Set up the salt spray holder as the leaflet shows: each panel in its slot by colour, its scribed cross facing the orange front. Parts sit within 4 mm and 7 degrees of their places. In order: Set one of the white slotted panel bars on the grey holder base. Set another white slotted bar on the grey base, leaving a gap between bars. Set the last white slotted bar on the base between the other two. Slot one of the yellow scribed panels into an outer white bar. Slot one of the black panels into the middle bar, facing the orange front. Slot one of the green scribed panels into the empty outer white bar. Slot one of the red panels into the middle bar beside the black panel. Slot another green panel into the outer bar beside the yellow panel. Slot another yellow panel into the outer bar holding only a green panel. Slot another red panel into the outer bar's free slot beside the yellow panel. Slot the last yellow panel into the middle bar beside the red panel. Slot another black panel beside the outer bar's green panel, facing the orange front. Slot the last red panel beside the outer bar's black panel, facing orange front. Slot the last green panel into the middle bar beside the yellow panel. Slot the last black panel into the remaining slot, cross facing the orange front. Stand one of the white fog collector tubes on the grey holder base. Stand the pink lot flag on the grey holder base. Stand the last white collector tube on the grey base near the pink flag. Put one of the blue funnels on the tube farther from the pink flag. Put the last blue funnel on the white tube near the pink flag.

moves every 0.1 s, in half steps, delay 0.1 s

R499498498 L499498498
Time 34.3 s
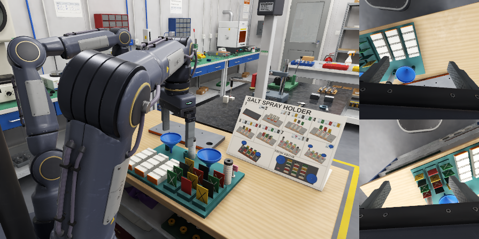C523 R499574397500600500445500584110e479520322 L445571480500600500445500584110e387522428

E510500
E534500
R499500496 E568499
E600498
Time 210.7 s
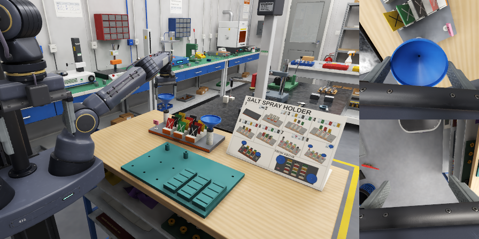C523 R431556357500600500564500577110e353502355 L480604579500600500409500458099e464546502

L496510498e506510501
L496512498
L498522499
L498530499
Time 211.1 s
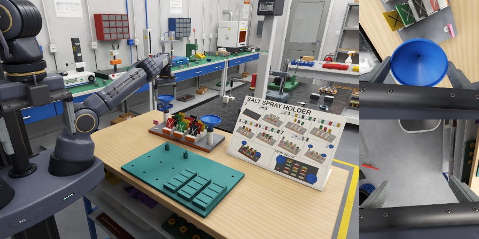C523 R431557357500600500564500577110e353502355 L480606579501600500410501457099e466547502

L498530499
L498526499
L498516499
hold
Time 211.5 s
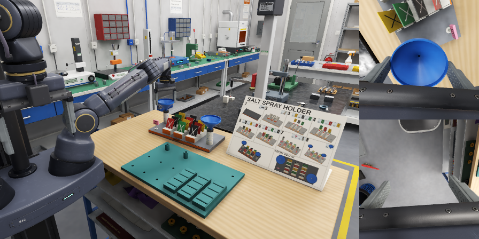C523 R431557357500600500564500577110e353502355 L480613579501600500410501457099e467549502

hold
L498500499500500500510
hold
hold
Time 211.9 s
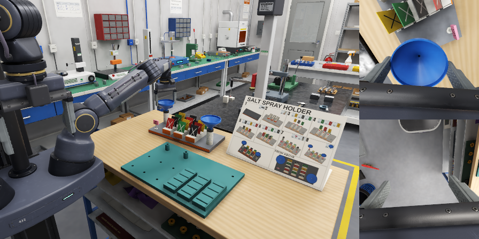C523 R431557357500600500564500577110e353502355 L480613579501600500410501457106e467549502

hold
L496494498
L496472498
L495446497
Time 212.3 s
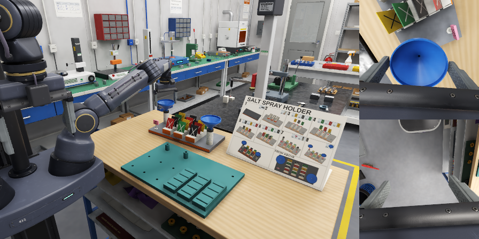C523 R431557357500600500564500577110e353502355 L480613579501600500410501457109e467549502

L489420487
L481408472
L469406447
L459414433e491428432
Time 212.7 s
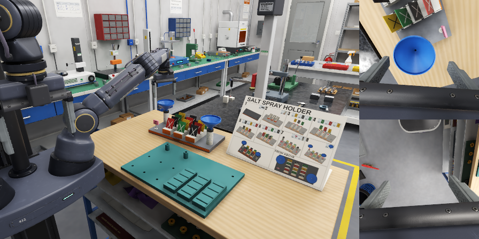C523 R431556357500600500564500577110e353502355 L477596575501600500410501457109e464542499

L460432431
L466446441499500502500
L474462456
L481474472
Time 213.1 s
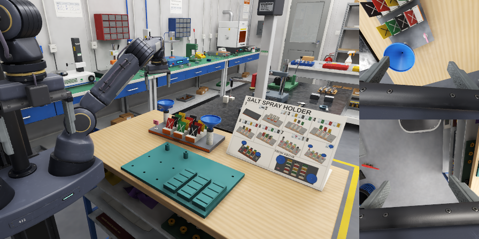C523 R431557357499600500564500577110e353502355 L470582561501600500410501457109e460525483

L489488487
hold
hold
hold
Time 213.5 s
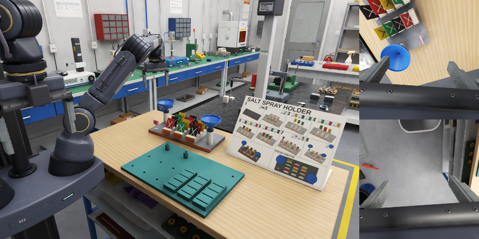C523 R431557357499600500564500577110e353502355 L469581559500600500410500457109e459523482

hold
hold
hold
hold
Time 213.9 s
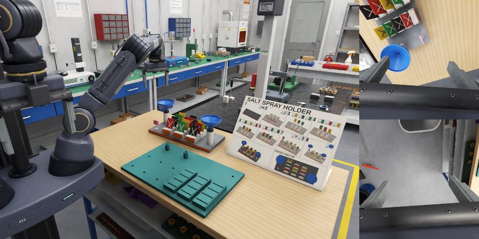C523 R431557357500600500564500577110e353502355 L469581559500600500410500457109e459524482

hold
hold
hold
hold
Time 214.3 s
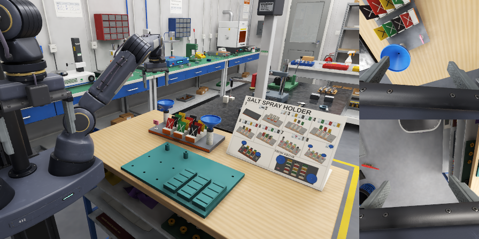C523 R431557357500600500564500577110e353502355 L469581559500600500410500457109e459524482

done
